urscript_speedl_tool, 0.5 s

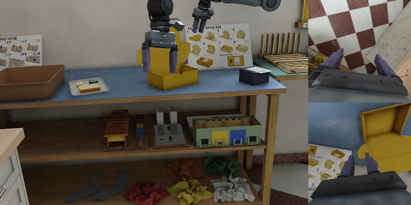R 233 250 1830, -22 95 22, -86 -9 -51, 34. L 7 265 1049, -5 96 -29, -85 -19 -50, 94. Base. Camera 1392, -2 34 94, 100 5 0

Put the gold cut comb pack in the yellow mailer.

speedl(in_tool([0.000, 0.000, 0.000, 0.00, 0.00, 0.00]), a=5) # right
rq_move(162) # right
speedl(in_tool([0.000, 0.000, 0.000, 0.00, 0.00, 0.00]), a=5) # left
rq_move(0) # left
set_base([0.024, -0.017, -0.175])
